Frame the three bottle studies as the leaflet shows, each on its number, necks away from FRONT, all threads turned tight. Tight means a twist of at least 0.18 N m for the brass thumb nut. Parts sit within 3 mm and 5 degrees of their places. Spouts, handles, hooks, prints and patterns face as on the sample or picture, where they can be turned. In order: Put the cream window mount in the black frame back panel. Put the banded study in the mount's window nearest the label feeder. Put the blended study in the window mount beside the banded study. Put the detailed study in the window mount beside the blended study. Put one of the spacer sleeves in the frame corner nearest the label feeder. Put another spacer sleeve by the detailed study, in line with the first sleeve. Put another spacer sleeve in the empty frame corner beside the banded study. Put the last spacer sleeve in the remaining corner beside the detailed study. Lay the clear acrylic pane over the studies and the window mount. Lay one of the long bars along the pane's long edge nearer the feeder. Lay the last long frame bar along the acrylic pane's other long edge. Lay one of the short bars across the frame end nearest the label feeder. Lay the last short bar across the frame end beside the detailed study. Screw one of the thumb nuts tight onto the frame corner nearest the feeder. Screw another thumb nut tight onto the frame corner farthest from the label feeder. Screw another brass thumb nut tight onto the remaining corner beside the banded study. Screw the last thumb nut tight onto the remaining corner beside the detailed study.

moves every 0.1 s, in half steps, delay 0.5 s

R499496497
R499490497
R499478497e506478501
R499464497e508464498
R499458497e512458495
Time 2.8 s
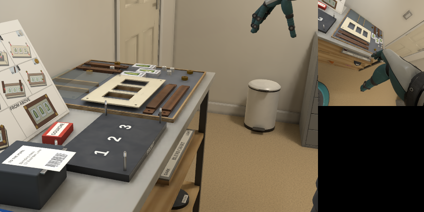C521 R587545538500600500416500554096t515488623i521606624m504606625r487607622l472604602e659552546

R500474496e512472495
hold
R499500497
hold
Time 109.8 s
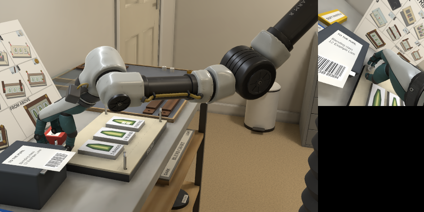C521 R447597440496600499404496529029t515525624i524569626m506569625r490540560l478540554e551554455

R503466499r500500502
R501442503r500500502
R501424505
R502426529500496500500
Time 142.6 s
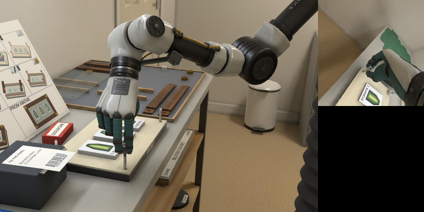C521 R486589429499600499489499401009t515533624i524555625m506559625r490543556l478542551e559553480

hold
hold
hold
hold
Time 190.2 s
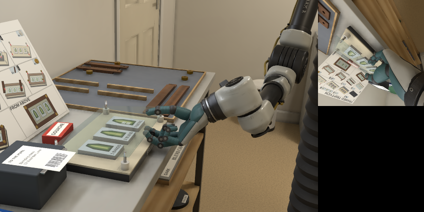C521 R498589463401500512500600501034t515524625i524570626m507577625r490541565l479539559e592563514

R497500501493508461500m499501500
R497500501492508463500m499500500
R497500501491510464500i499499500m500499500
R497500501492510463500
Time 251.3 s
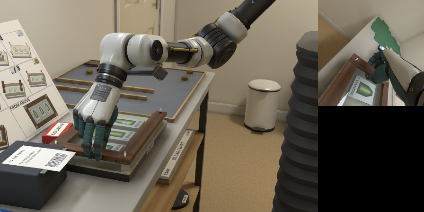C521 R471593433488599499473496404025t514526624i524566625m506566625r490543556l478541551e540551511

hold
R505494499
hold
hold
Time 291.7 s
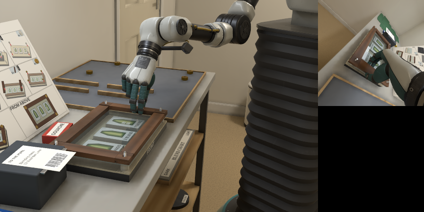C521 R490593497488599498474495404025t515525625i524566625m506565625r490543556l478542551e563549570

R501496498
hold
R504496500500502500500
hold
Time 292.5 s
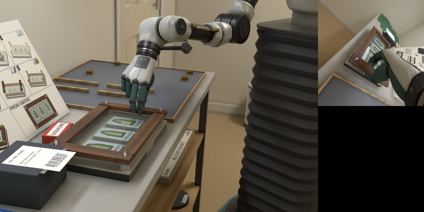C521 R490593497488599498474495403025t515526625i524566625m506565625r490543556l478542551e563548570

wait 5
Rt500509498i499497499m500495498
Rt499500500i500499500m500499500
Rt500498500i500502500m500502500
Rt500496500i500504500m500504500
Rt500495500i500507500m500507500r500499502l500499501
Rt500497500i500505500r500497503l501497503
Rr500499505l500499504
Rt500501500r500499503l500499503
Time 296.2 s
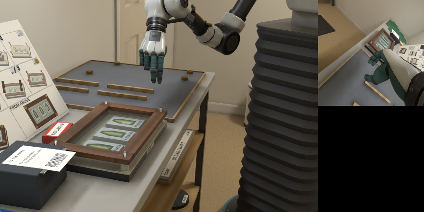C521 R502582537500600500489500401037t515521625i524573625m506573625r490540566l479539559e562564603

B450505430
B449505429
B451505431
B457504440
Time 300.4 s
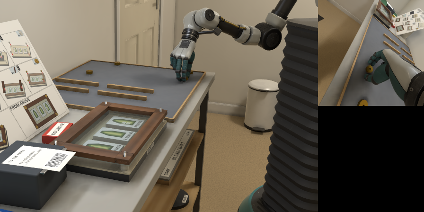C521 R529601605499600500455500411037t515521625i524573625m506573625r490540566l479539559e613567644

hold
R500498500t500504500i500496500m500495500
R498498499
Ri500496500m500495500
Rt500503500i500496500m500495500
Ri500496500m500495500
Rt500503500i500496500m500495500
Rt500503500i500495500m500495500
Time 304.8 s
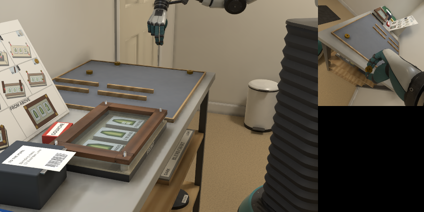C521 R505581670500600500478500402019t515528624i523561625m507561625r490543556l478542551e585535680

hold
B501500501
R505494499 B504501504
B509503508
R502496497 B514506512
B519508517
B524509521
B529510525
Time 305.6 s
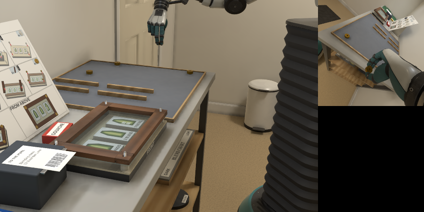C521 R504581668500600500479500402019t515528624i523561625m507561625r490543556l478542551e585535680

B533512529
B536514532
B540516536
Ri500497500 B543517538
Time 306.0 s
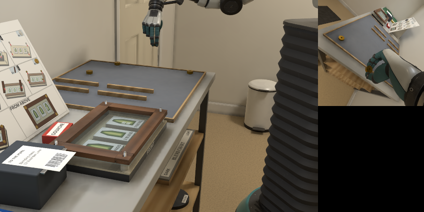C521 R497581656500600500483500401019t515528624i523561625m507561625r490543556l478542551e576535671

B546518542
B548519543
B550520545
B551521545
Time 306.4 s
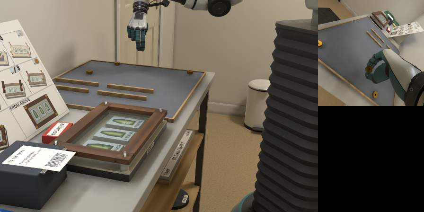C521 R481581630500600500492500400019t515528624i523561625m507561625r490543556l478542551e560535652

B553521547
B553521548
B554522549
B552521547
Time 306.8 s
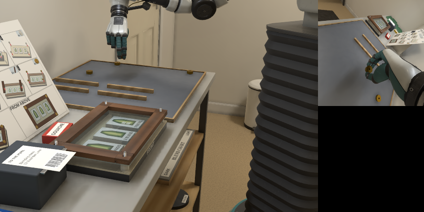C521 R465581592500600500504500400019t515528624i524561626m507561625r490543556l478542551e540535623

B552521546
B551520546
B549520544
B546518542
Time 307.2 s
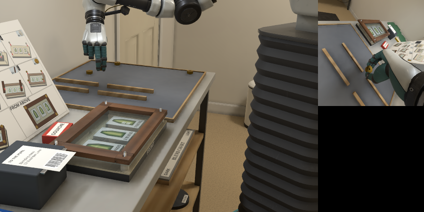C521 R451581543500600500519500402019t515528624i524561626m507561625r490543556l478542551e522535589

B544518540
B541516537
B538515533
B534513530
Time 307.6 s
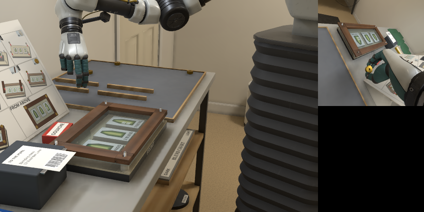C521 R445581500500600500531500405019t515528624i524561626m507561625r490543556l478542551e510535555

B530512527
B526510523
B522508519
Rm499492496 B517506515
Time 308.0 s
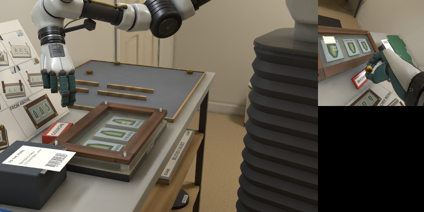C521 R445581469500600500540500408019t515528624i524561626m507561625r490543556l478542551e503535526

B511504510
B506502506
hold
hold
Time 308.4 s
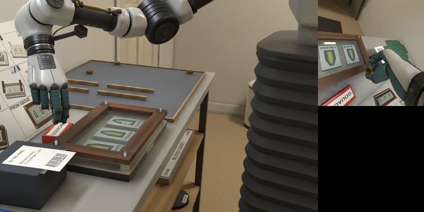C521 R446581446500600500546500411019t515528624i524561626m507561625r490543556l478542551e501535506

hold
hold
hold
hold
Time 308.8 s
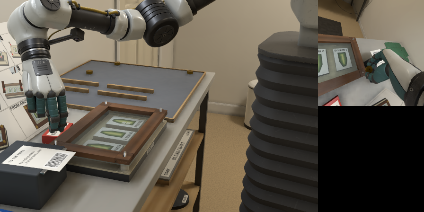C521 R447581439500600500548500412018t515528624i524561626m506561625r490543556l478542551e500535501

R503496502
hold
hold
hold
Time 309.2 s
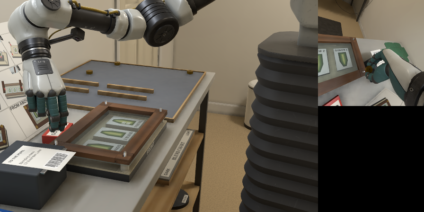C521 R447581439500600500548500412018t515528624i524561626m506561625r490543556l478542551e500535500

R502508504
R501520505
R501528505
R503522502
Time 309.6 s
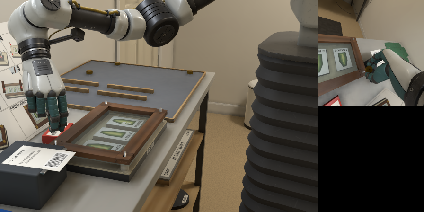C521 R447581439500600500548500412018t515528624i524561626m506561625r490543556l478542551e500535500

R503512502
hold
hold
hold
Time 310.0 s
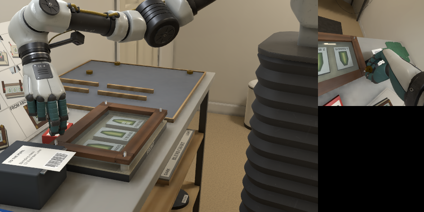C521 R447586440500600500548500412018t515528624i524561626m506561625r490543556l478542551e501535500

hold
hold
hold
R504500500
R504504500499500502500
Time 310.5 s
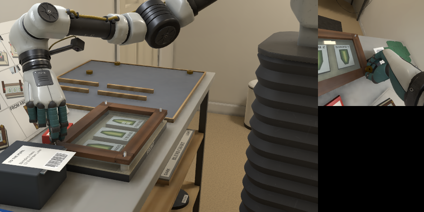C521 R447587440500600500548500412018t515528624i524561626m506561625r490543556l478542551e501536499

R504508500
R504506500
R504504500
hold
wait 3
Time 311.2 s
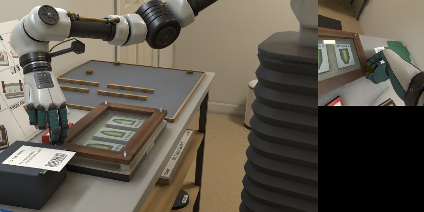C521 R447589440500600500548500412018t515528624i524561626m506561625r490543556l478542551e501536499

Rt499510497i499496498m500493497
hold
hold
R503496502
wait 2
R503496502500502500500
R503496502500510500500
R501496503500536500500
R501496503500562500500
R502496504500580500500
R503496502500590500500
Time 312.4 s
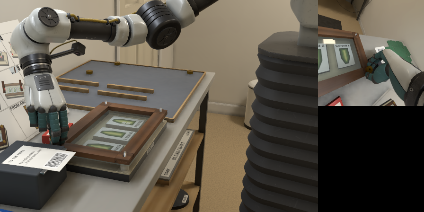C521 R447589440500600500548500412018t515527624i524561625m506561625r490543556l478542551e502536499

R503496502499594502500
R504496500499594502500t503510498i499497499
R504496500499594502500
R504496500500598500500
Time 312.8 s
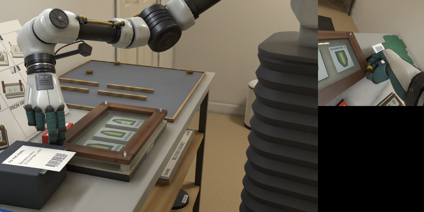C521 R447589440500600500522500402018t514528624i524561625m506561625r490543556l478542551e504542512

R504496500500608500500
R504496500500614500500
R504496500502620501500
R504496500502622501500
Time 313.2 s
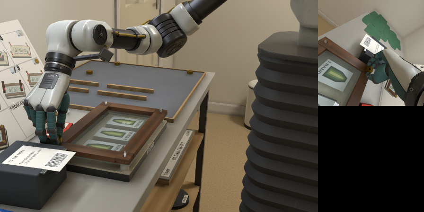C521 R447589440500600500461500408018t513528624i524561625m506562625r490543556l478542551e510550521

R505496499502624501500
R505496499502624501500
R504496498503620499500
R504496498503616499500
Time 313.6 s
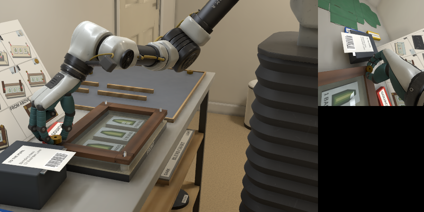C521 R447589440500600500410500457018t514529624i524562625m506562625r490543556l478542551e521559509

R505494499502602501500
R505494496500590500500
R505494499500566500500
R505494499501536498500
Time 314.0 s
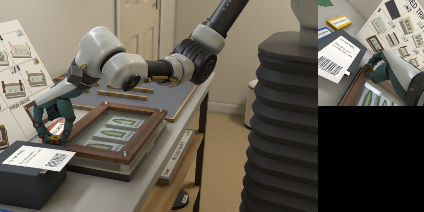C521 R447589440500600500407500537018t514529624i524562625m506562625r490543556l478542551e525555485

hold
hold
Rt503509498i499495499m500491496
Rt502507498i499497499m500493497
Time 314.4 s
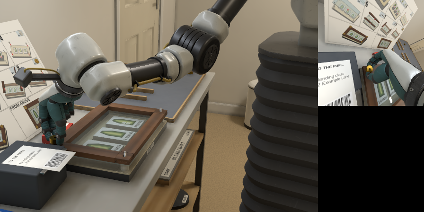C521 R447589440500600500450500587018t514529624i523562625m506562625r490543556l478542551e521541469

R505494496500498500500t500502499i500499499m500498499
R505496496500490500500t499499500i500501500m500501500
R504496498500466500500t499497500i500503500m500503500
R504496498498438499500t500495500i500504500m500504500
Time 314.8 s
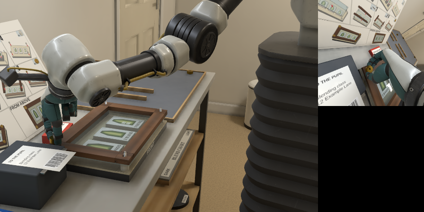C521 R447589440501600501458500591018t515529624i523562625m506562625r490543556l478542551e520538468

R504496500498412499500t500497500
R503494502499394502500
R502496504499384502500
R501496503499378502500
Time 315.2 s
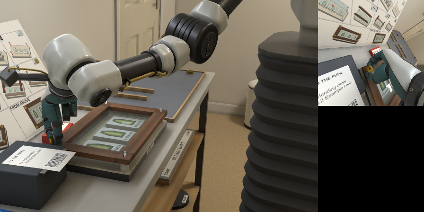C521 R447589440501600501455500589021t514528624i524564625m506564625r490543556l478542551e521541470

R502494501500378500500i500502500m500502500r500498502l500499501
R503496499500376500500r500499504l501498505
R503494499498378499500m500502500l500499503
R503496499498382499500i500501500r500499506l501499505
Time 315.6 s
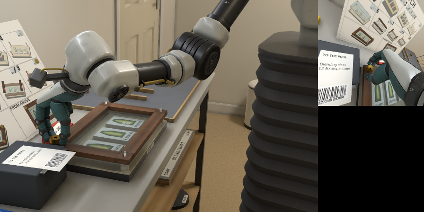C521 R447589440500600500412500547028t514524624i524567625m506567625r490543556l478542551e526556488

R502494501498386499500t501499501l501499504
R502496501498396499500r500499505
R500494500498402499500r500500502l500499502
R500494500498408499500r500500502
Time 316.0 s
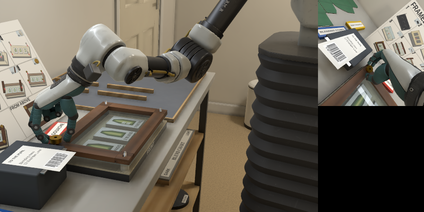C521 R447589440500600501410501457030t514524624i524569625m506569625r490542560l478540555e520558510

R500494500498408499500r500500501l500500501
R501496498498410499500m501503501
R502496497498414499500
R503496495499416497500m501505501
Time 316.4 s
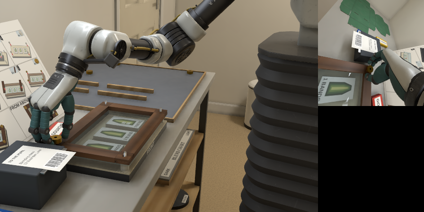C521 R447589440499600501454501411031t515523625i524569625m506570625r490540565l479539558e510549521

R506496497501434498500
R509496496501464498500m500505501
hold
hold
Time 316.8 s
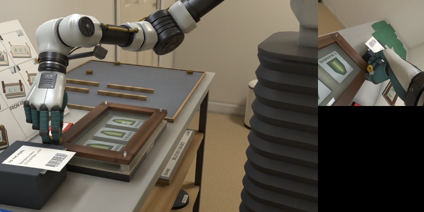C521 R446589440499600500520500402030t515523625i524569625m506567625r490540566l479539560e503542511

Rm500505501
Rt500506500i500496501m500497501
Ri500496500m500496500
R504496500500502500500t500506500i500495500m500495500
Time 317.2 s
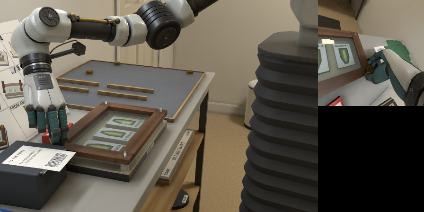C521 R447589440500600499548500412031t515523625i524570625m507568625r490540566l479539560e501536499

R503496502500504500500t500505499m500497499
R503496502500504500500t501519494i499492498m499492497r500500498l500500498
R503496502502508501500t503532487i498486495m499487494r500500497l501500497
R503496499500518500500t504536483i498484494m499485493r500500497
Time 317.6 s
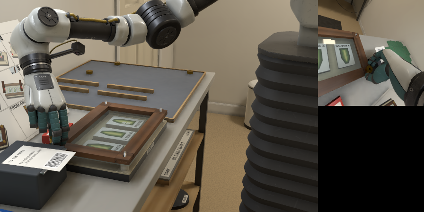C521 R447589440500600500548500412026t515526625i524567626m506567626r490540566l479539560e501536499

R503496499499546502500t503531487i498487495m500487494r500500497l501501497
R503494499499572502500i497486495m500486494r500500497
R505494499500586500500t503529488m500487495r500500497l500500498
R504494498500592500500t504526490i498489496m500489496r500500497l500500498
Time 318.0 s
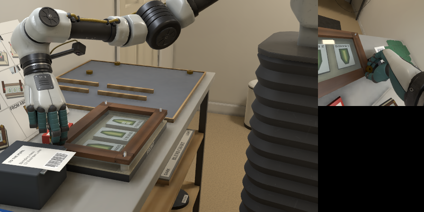C521 R447589440500600500546500411018t515530624i523562625m506563625r490540565l478539558e502537500

R504494498499592502500t504518494i499493498m500493497l500500498
R504496498499594502500t504515495i499494498m500494497r500501497l500501498
R504496498499594502500l500501498
R502496497500602500500t504514496
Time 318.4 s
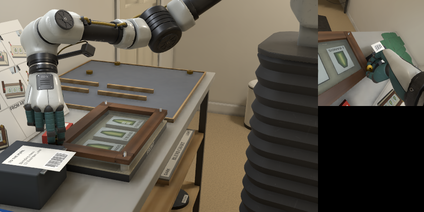C521 R447589440500600501513501401016t514531624i524562625m506563624r490540561l479540555e504543515

R502496497500612500500t505516495i498493498m500492497r500501499l500501499
R502494497502618501500t505522493i498490497m500489496
R503496499502620501500t506525491i498489496r499501499
R503496499502622501500m500488495r499501499
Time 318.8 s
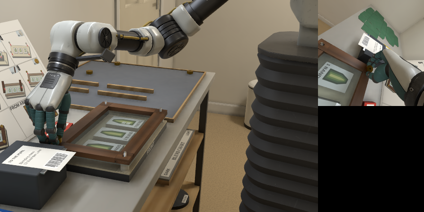C521 R447589440500600500453500412017t513531624i524562625m506563624r490541558l479540553e512551521

R501494498502622501500t505524491m499489495
R502494497503620499500t505522492i497490497m499490496r500501499
R501494498503620499500
R503494499503610499500t506521493i498491497m500491496
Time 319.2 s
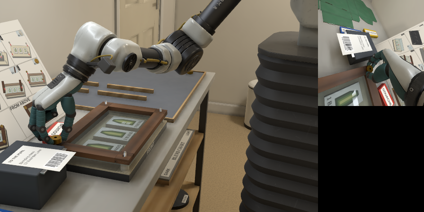C521 R447589440500600500403500477017t514531624i524562625m506563624r490542557l478542551e522559506

R503494499503596499500t505520494
R503494499503580499500t505518494i498491497m501492497
R504494500501552498500i498492497
Rt505517494
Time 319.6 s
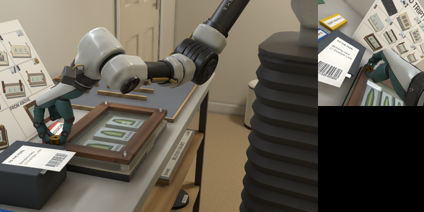C521 R447589440500600499411501546016t514531624i524562625m505563624r490543556l478542551e525554483

R504494500500504500500t505516495
Rt505518494i498490497m500491496
Rt505520493m500490496
Rt502510497i499495498m500495498
